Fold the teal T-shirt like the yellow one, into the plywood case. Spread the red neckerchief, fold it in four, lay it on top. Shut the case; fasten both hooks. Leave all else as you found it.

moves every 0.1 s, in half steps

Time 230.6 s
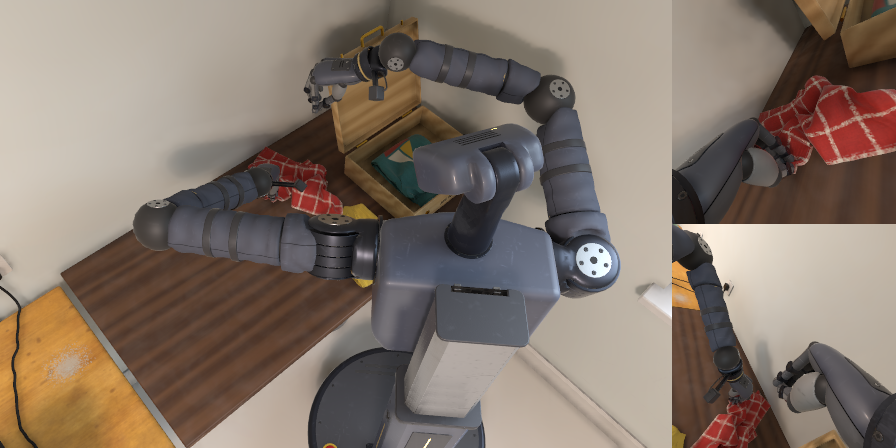C555 R497720487474597505405474518000t513544621i523550626m503551626r487551622l473553609e609692466 L467810495501600505494506400000t514461625i522450626m505451626r487453622l473451609e423725410

hold
Lt506460478
L500504500
hold
L500506500
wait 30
L498498499
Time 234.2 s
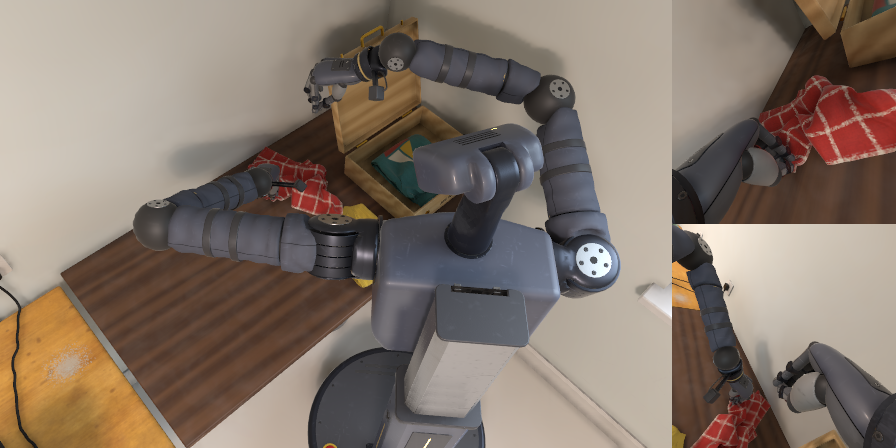C555 R497720487474597505405474518000t513544621i523550626m503551626r487551622l473553609e609692466 L467810495501600506494506400000t514460624i522449626m505451626r487453622l473451609e423725410

L497494498
L497488498499500502500
L500482497
L500478497
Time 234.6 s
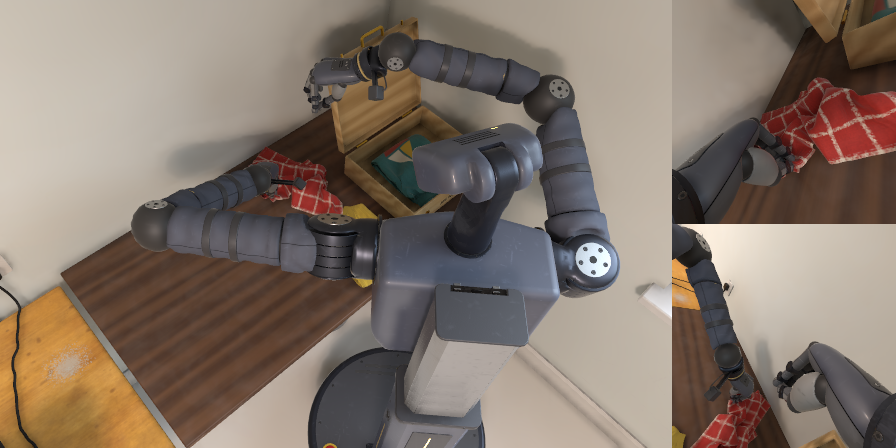C555 R497720487474597505405474518000t513544621i523550626m503551626r487551622l473553609e609692466 L467807494500600505494505400000t514460624i522449626m505451626r487453622l473451609e423724409

L497480498
L495480497500502500500
L498482496
L500484497
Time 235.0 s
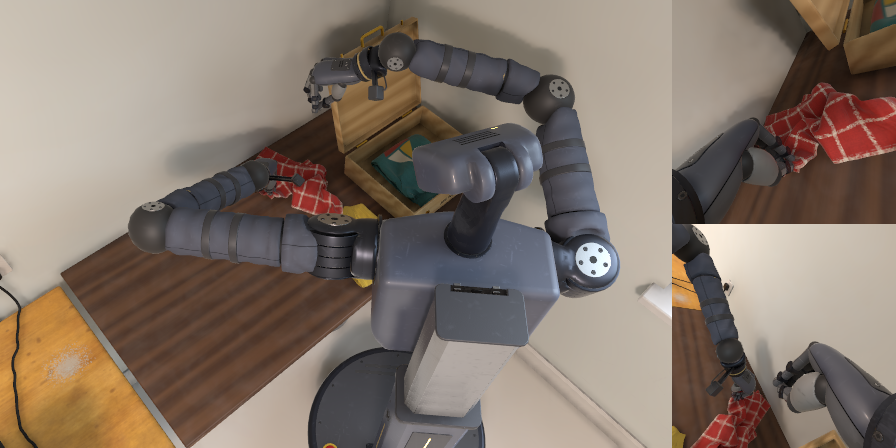C555 R497720487474597505405474518000t513544621i523550626m503551626r487551622l473553609e609692466 L466803494500600505493505400000t514460624i522449626m505451626r487453622l473451609e423722407

L498486499
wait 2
L500500500
hold
L498500499
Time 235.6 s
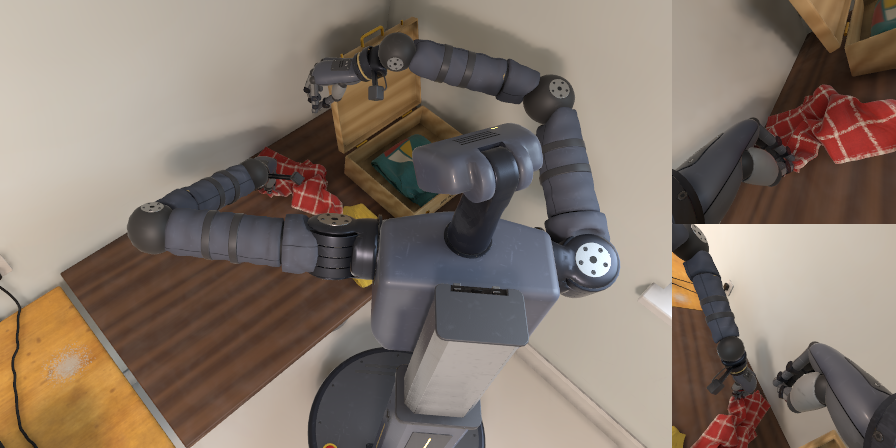C555 R497720487474597505405474518000t513544621i523550626m503551626r487551622l473553609e609692466 L466801494500600505493505400000t514460624i522449626m505451626r487453622l473451609e422721406

L493498493
L486498488
L480498484500502500500
L478500480
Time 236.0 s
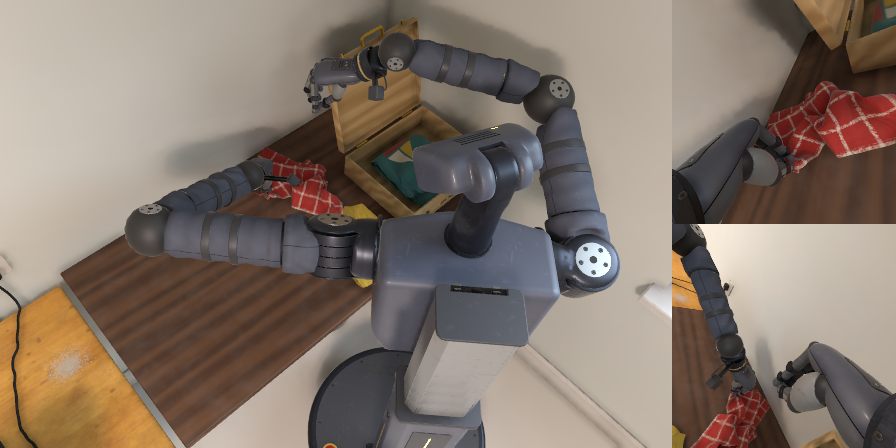C555 R497720487474597505405474518000t513544621i523550626m503551626r487551622l473553609e609692466 L463801491500600505492505400000t514460624i522449626m505451626r487453622l473451609e422719403

L476500478500502500500
L474498477
L471498475500502500500
L471498475500504500500
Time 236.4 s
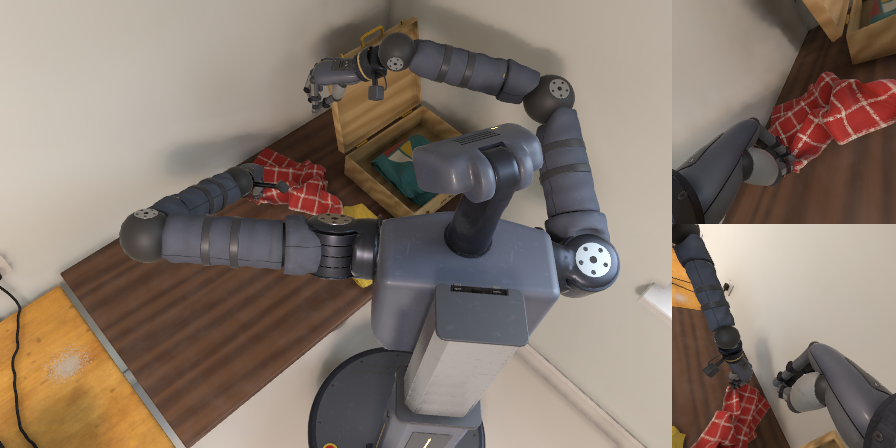C555 R497720487474597505405474518000t513544621i523550626m503551626r487551622l473553609e609692466 L457801486500600505491505401000t514460624i522449626m505451626r487453622l473451609e422715397

L468496473
L466496472500502500500
L466498472500504500500
L467498470
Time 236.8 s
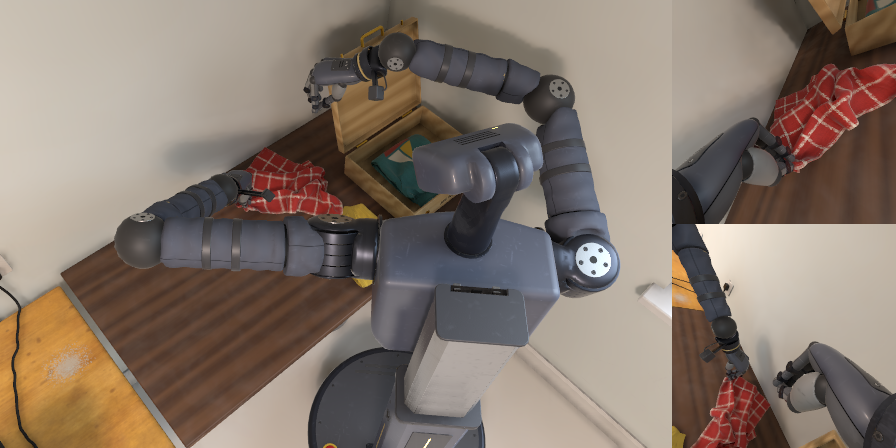C555 R497720487474597505405474518000t513544621i523550626m503551626r487551622l473553609e609692466 L450800480500600505488505401000t514460624i522449626m505451626r487453622l473451609e423709391

L467498470500502500500
L467498470498504499500e507472483
L468498473e507466493
L468498473500502500500m500513493
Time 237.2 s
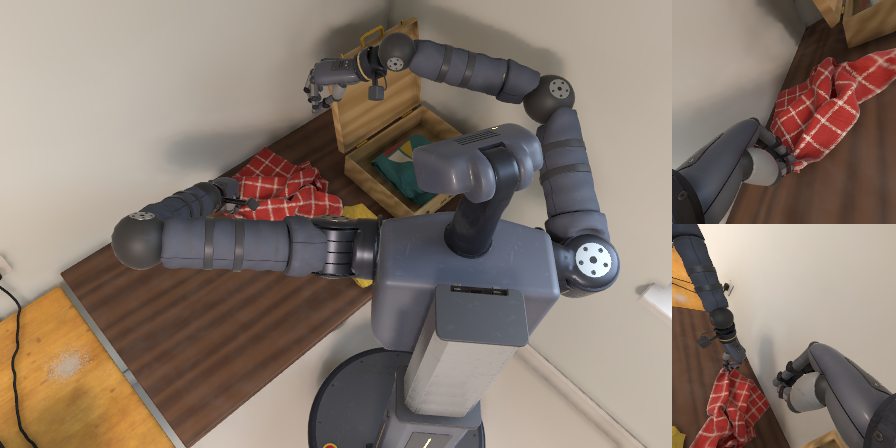C555 R497720487474597505405474518000t513544621i523550626m503551626r487551622l473553609e609692466 L442800474501600505486505401000t514460624i522449626m505451626r487453622l473451609e425702388

L471500475500502500500
L474498477500502500500
L475498480500502500500
L475498480500504500500
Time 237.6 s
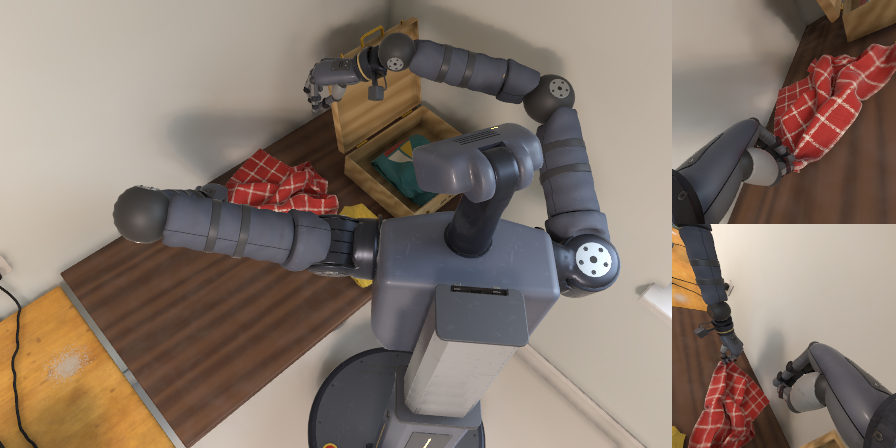C555 R497720487474597505405474518000t513544621i523550626m503551626r487551622l473553609e609692466 L436799469501600505485505401000t514460624i522449626m505451626r487453622l473451609e428690394

L477500477
L477500477500502500500
L478498480500502500500
L481498482
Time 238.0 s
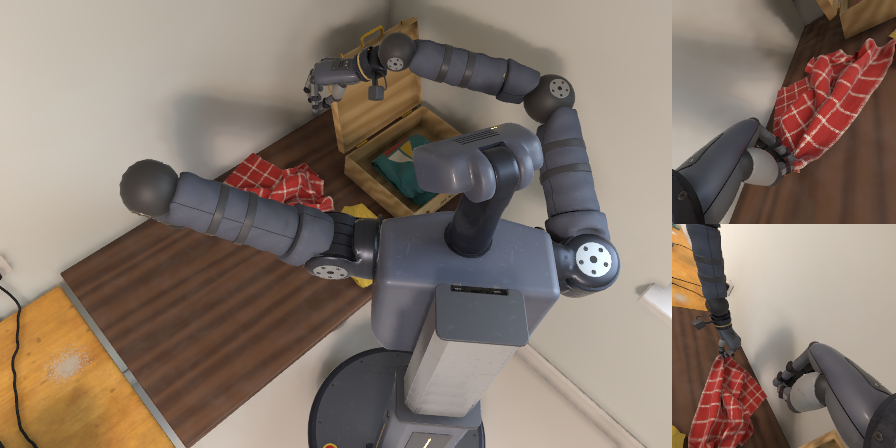C555 R497720487474597505405474518000t513544621i523550626m503551626r487551622l473553609e610692466 L431799464501600505482505402000t514460624i522449626m505451626r487453622l473451609e431683400

L488500486
L495500494
hold
hold
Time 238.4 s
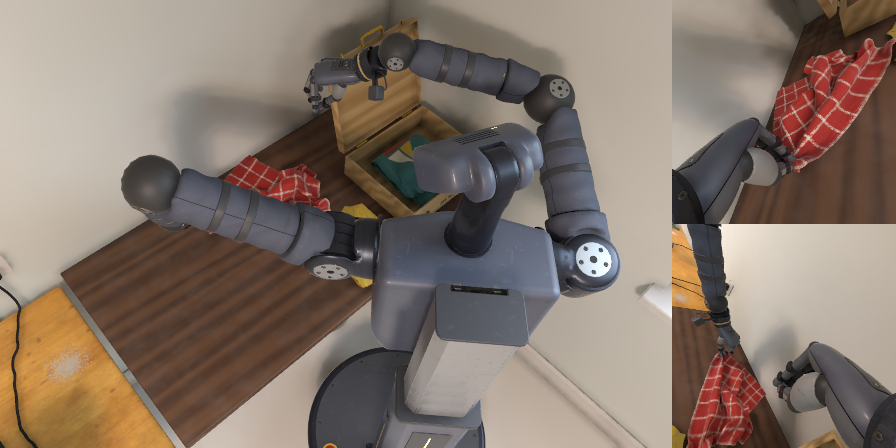C555 R497720487474597505405474518000t513544621i523550626m503551626r487551622l473553609e610692466 L429799462501600505482505402000t514460624i522449626m505451626r487453622l473451609e431683401

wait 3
B500500504
B500500515
B500500532
R497500498 L498500496 B500500549
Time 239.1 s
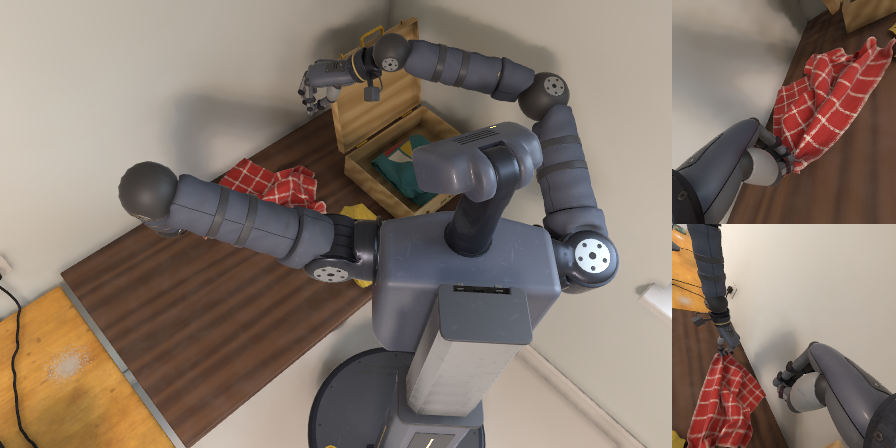C555 R492720484474596504404474513000t513544621i523550626m503551626r487551622l473553609e605692468 L426799457501600505487505401000t514460624i522449626m505451626r487453622l473451609e430683395

L496500495 B500500560
R496500495 B500500564
B500500562
B500500556
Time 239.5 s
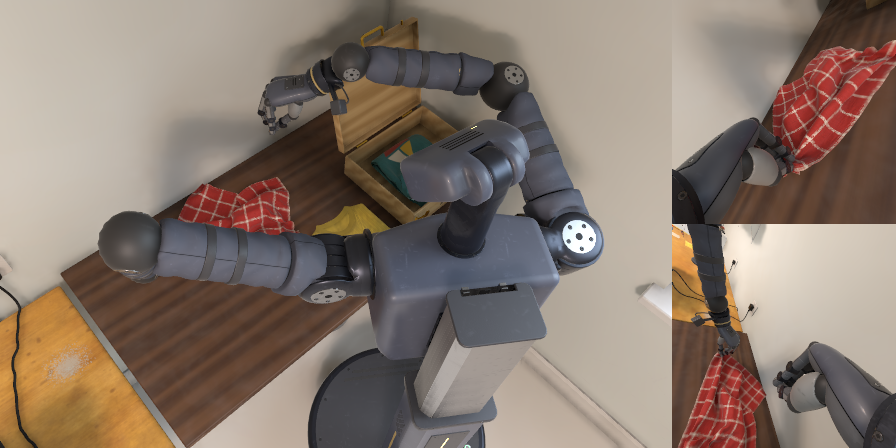C555 R472720468474597499404474495000t513544621i523550626m503551626r487551622l473553609e587692475 L412799429500600505506505400000t514459624i522449626m505451626r487453622l473451609e429682370

Li496524488 B500500545
B500500529
R502500504 B500500512
R504500505 L502500504
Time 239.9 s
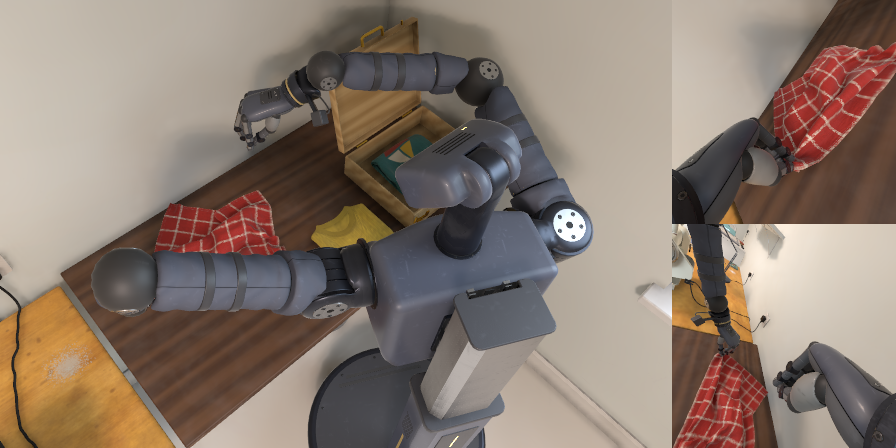C555 R463720459474597497405474486000t513544621i523550626m503551626r487551622l473553609e577692477 L408799414500600505516505401000t514459624i522449626m505451626r487453622l473451609e430682358

hold
hold
hold
hold
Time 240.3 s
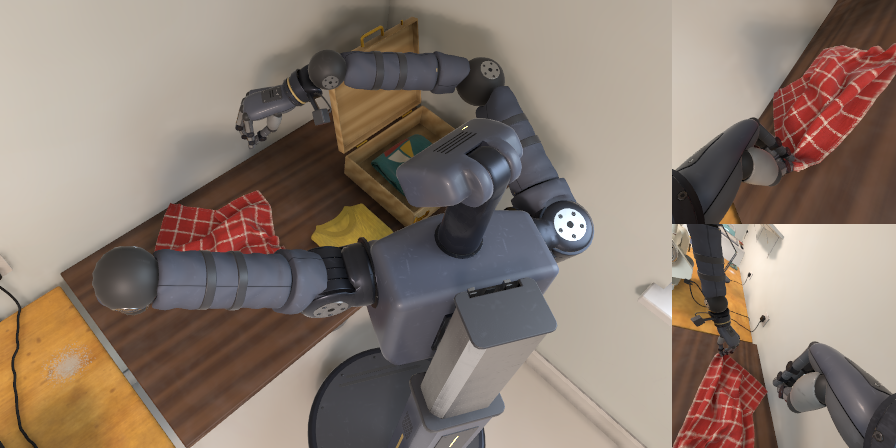C555 R464720460474597497405474486000t513544621i523550626m503551626r487551622l473553609e577692477 L408799415499600505515505401000t514459624i522449626m505452626r487453622l473451609e430683358

hold
hold
R502500501 L500500503
R502500504 L502500504 B500500502
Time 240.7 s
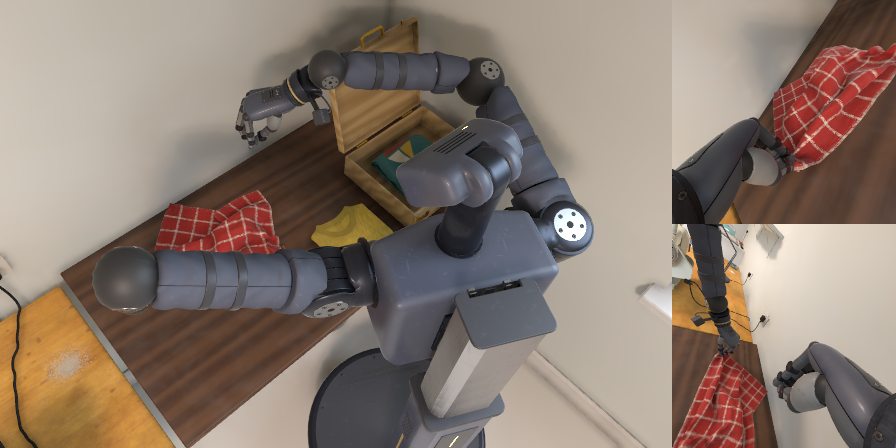C555 R464720460474597497405474486000t513544621i523550626m503551626r487551622l473553609e577692477 L408799416499600505515505401000t514459624i522449626m505452626r487453622l473451609e430683358

R504500505 L501500506 B499500504
R503498507500502500500 L501500508500502500500 B498500507
R504498508 L502500511 B498500508
R506500509500502500500 L501498516500502500500 B498500510
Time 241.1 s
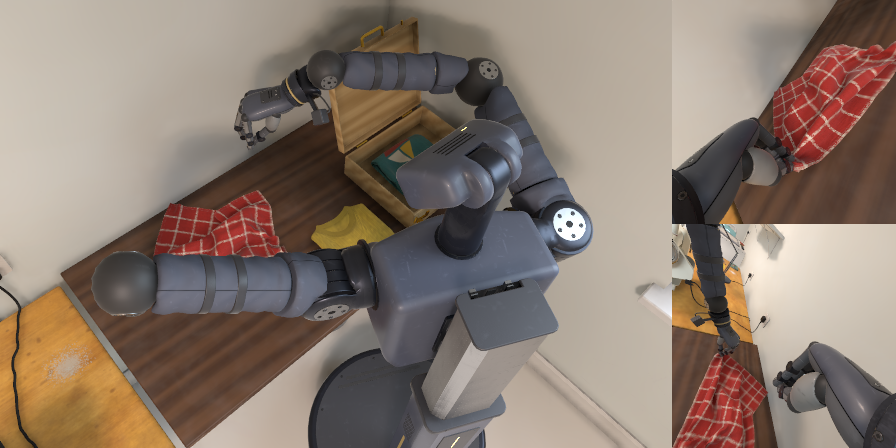C555 R463720460474597496405474485000t513544621i523550626m503551626r487551622l473553609e576693478 L408799414499600505516505401000t514459624i522449626m505452626r487453622l473451609e430683356

R508500513500504500500 L502498521500502500500 B498500511
R511500520500504500500 L504500525500504500500 B497500513
R511500522500504500500 L505500528500506500500 B497500515
R514500522500504500500 L504500532 B496500517
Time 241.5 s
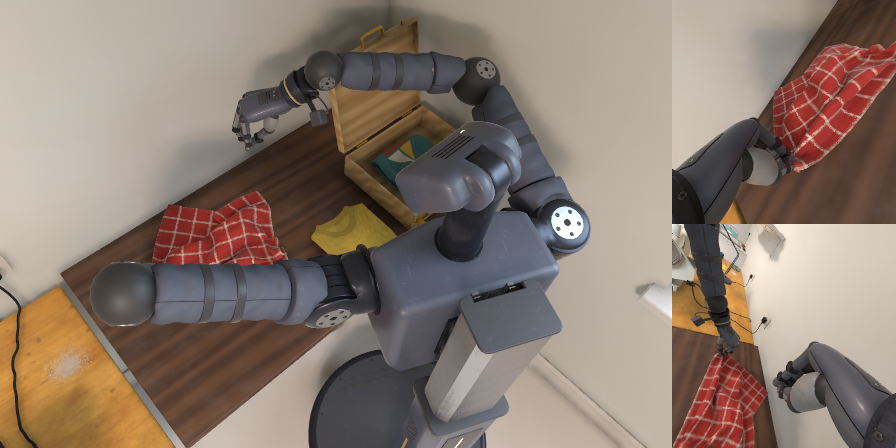C555 R462720459474596496405474484000t513544621i523550626m503551626r487551622l473553609e575693478 L407799413500600505517505402000t514459624i522449626m505452626r487453622l473451609e430684352

R514500525500506500500 L505500538502504501500 B496500518
R517500529500506500500 L506498541502506501500 B496500518
R519500533500506500500 L508498545500508500500 B495500519
R521500536500508500500 L507500549500508500500 B495500521
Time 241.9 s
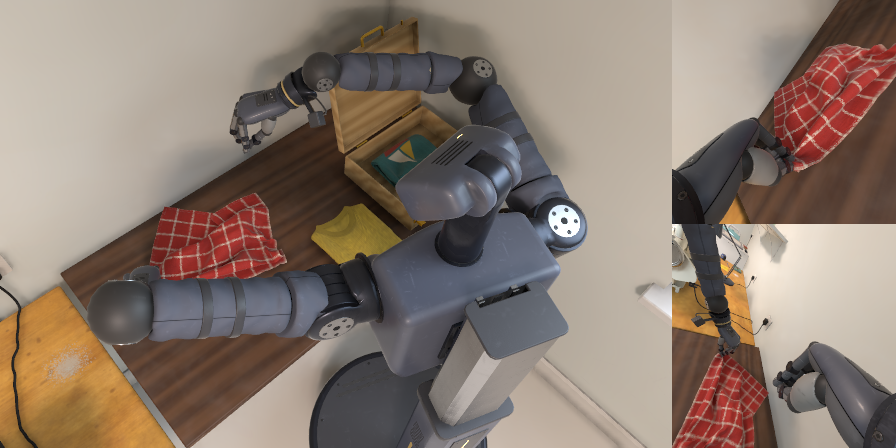C555 R461720458474596496405474483000t513544621i523550626m503551626r487551622l473553609e574693479 L407799411499600505518505402000t514459624i522449626m505452626r487453622l473451609e429686346

R522500535500508500500 L509500550500508500500 B495500522
R520500534500508500500e526492508 L508498552500508500500 B495500523
R521500536501508498500 L507498553500508500500 B495500523
R523498540500510500500 L510498556500508500500 B495500523
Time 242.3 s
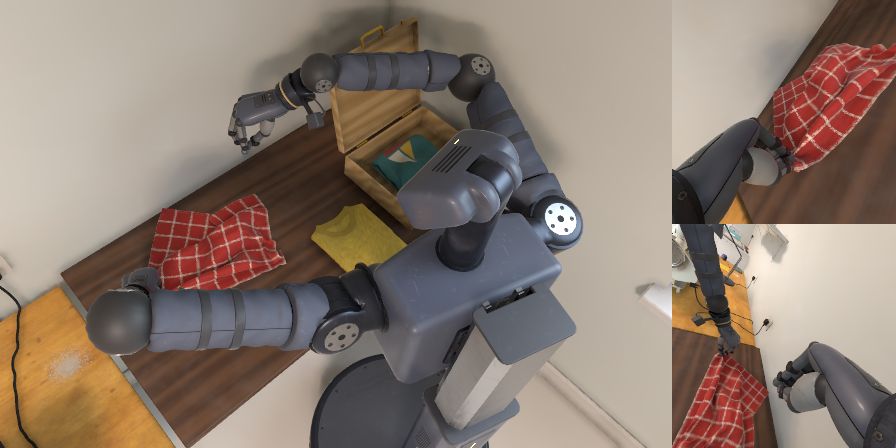C555 R461720457474597496405474482000t513544621i523550626m503551626r487551622l473553609e573692480 L406799410499600504518505402000t514459624i522449626m505452626r487453622l473451609e429687343

R525500542500510500500 L510500558502508501500 B494500524
R526500543500508500500 L509500560502508501500 B494500524
R526498540500508500500 L509498557500510500500 B495500524
R525500542500510500500 L509498560500510500500 B495500523
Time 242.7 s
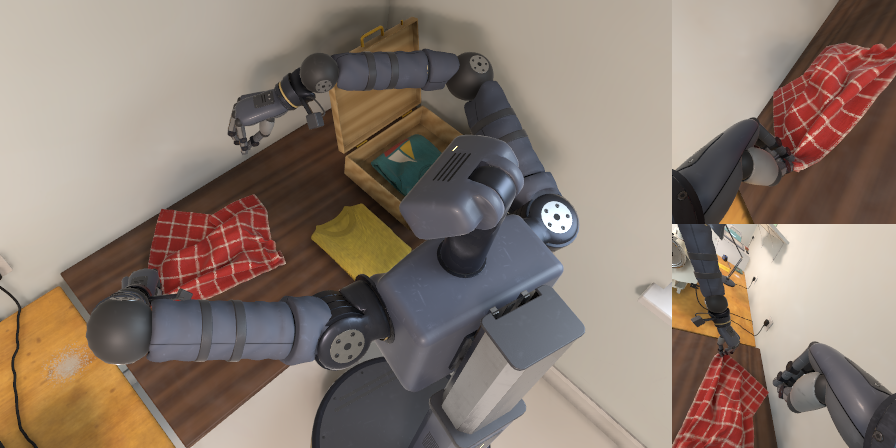C555 R460720456474596495405474482000t513544621i523550626m503551626r487551622l473553609e572693482 L406799409499600504519505402000t514459624i522449626m505452626r487453622l473451609e430688341

R525502544500510500500 L510500563501508498500 B494500523
R525500542500510500500e530494509 L510500558502508501500 B495500522
R525498537500508500500e530492509 L510498556502510501500 B495500522
R524498536500508500500 L508498555500510500500 B495500521
